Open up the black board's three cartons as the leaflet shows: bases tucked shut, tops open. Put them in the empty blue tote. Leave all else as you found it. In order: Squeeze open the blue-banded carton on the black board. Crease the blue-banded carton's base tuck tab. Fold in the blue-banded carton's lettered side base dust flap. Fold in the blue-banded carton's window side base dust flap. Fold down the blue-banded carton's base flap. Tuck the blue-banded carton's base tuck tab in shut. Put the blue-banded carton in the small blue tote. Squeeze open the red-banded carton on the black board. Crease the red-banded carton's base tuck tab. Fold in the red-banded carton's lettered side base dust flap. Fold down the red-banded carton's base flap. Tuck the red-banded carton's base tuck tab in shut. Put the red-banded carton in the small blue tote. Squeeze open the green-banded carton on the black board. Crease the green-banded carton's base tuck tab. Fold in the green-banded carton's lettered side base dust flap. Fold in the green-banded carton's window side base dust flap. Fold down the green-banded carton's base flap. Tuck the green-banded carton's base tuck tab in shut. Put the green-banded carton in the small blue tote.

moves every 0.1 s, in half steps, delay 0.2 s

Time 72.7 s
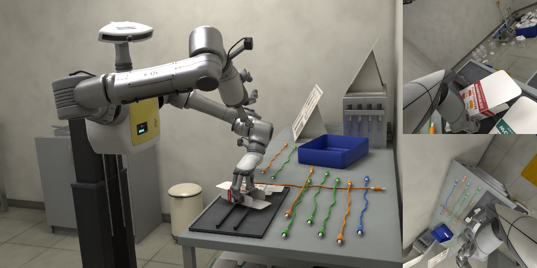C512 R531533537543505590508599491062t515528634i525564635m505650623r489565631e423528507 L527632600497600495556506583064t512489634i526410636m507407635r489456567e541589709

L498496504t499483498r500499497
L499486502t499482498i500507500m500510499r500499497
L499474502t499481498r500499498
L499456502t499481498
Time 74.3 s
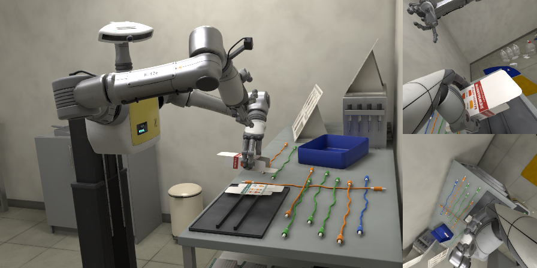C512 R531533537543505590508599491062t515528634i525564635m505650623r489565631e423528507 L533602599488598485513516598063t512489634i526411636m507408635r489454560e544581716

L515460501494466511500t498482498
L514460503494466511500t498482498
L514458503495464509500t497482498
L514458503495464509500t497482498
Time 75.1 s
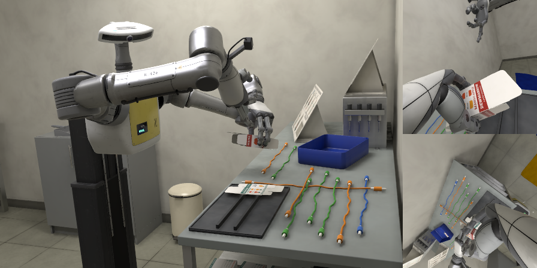C512 R531533537543505590508599491062t515528634i525564635m505650623r489565631e423528507 L540584599485594471458521588063t512489634i526411636m507408635r489454560e544582716

R505496521 L514460503495464509500t497482498
R509496534 L514460503495464509500t497482498
R512498545 L514458503495466509500t497482498
R519498555502500501500 L512460502495466509500t497482498
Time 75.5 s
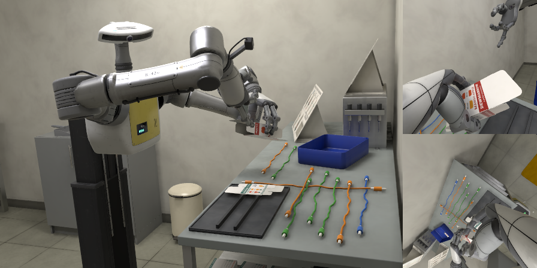C512 R532533539543505590508599491062t515528634i525564635m505650623r489565631e423528507 L544575598487592463434520572063t512489634i526411636m507408635r489454560e544581711

R522498561 L512460502495464509500t497482498
R523498564 L513460500495464509500t497482498
R522498566 L513458500495464509500t497482498
R520496565 L512458502495464509500t496482498
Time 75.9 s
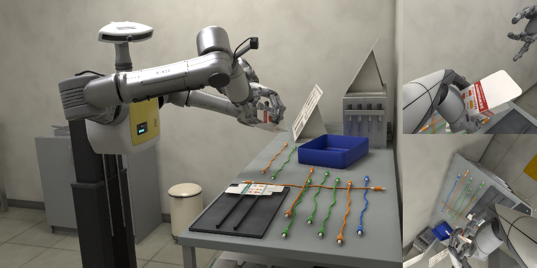C512 R536533550543504590508599492062t515528634i525564635m505650623r489565631e427528508 L547567598491590457416516551063t512489634i526411636m507408635r489454560e545578705

R520496560 L511460501495466509500t496482498e506466467
R518498552 L510466503496470507500t496482498e510454481
R512498545e528494508 L508470502499476506500t496482498e513448493
R508498531 L505478503500484504500t496482498e510458498
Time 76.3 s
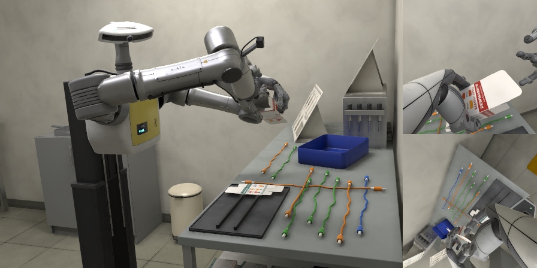C512 R541533563543504590508599492062t515528634i525564635m505650623r489565631e433528509 L551558598497587451404511526063t512489634i526411636m507408635r489454560e546572697

R505496521 L503486504498490504500t496482498e505476503
L499494502t496482498m500511498e502490501
L499496502t496482498
Lt496482498
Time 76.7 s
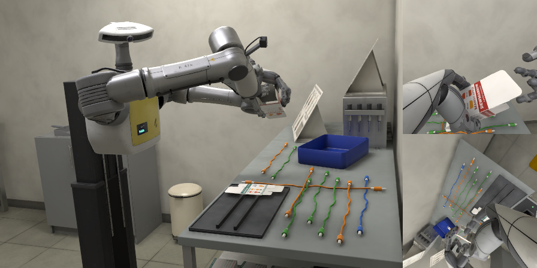C512 R543533570543504590508599492062t515528634i525564635m505650623r489565631e437527510 L553553598500586450401508513063t512489634i526411636m507408635r489454560e548563696

Lt496482498
Lt496482498
Lt496482498
R499498506 Lt496482498
Lt496482498
Lt496482498
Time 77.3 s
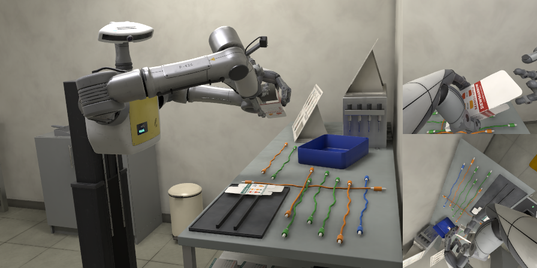C512 R543533570543504590508599492062t515528634i525564635m505650623r489565631e437527510 L553553597500586450401507512063t512489634i526412636m507408635r489454560e549563696

Lt496482498
Lt496482498
Lt495482498
R502504510498498499500 Lt495482498
R508510520 Lt495482498
R511516526498498499500 Lt495482498
R511516526496498498500 Lt495482498
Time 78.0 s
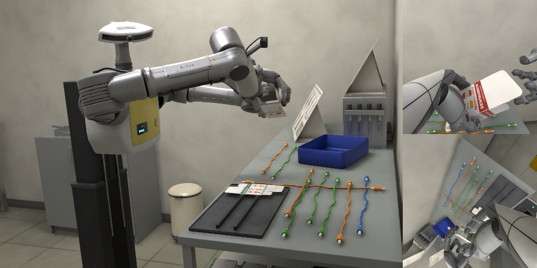C512 R544534571542504591508599491062t515528634i525564635m505650623r489565631e437527510 L553553597500586450401507513063t512489634i526412636m507408635r489454560e549563696

R509516525 Lt495482498
R507518526 Lt495482498
R504522514 Lt495482498
R500526500 Lt495482498
